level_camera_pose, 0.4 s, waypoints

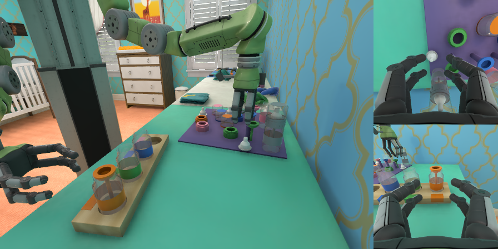R -273 226 292, 98 14 -15, -15 0 -99, 61, tips 18 -38 147, 18 38 147, -18 38 147, -18 -38 147. L 168 210 517, 0 100 0, 43 0 90, 39, tips 19 28 147, 18 -27 147, -18 -27 147, -18 27 147. Base. Camera 322, -2 40 92, 100 5 0
R432556323598514485485500401061t500500500i500500500m500500500r500500500 L542552379500600500543500590039t500500500i500500500m500500500r500500500 B500500500

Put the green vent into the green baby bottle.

Rt500500499i500501500m500501500r500499500 L553555387500600500551500586039i500501500
